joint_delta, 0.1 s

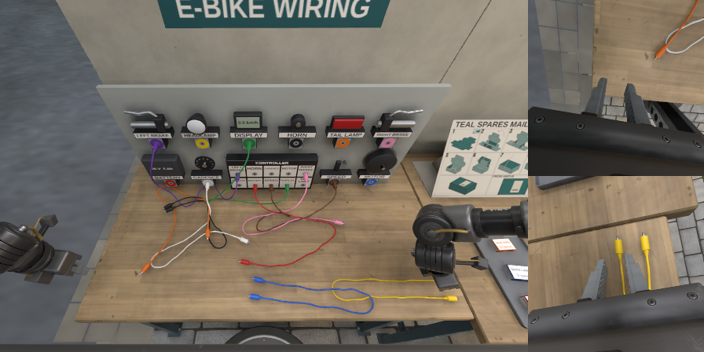R joints 65 50 -121 102 -76 -47 64, 336 -520 866, 3 -57 -82, -100 -5 0, 28. L joints 77 82 -114 119 -52 -21 -65, 321 490 953, 10 -1 -99, -10 -99 0, 28. Torso joints 905. Base. Head 0 52. Camera 126 0 1595, 62 0 -78, 0 -100 0

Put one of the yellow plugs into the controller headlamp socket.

R502485473474514516522500 L500500500500501500499500 B500500500
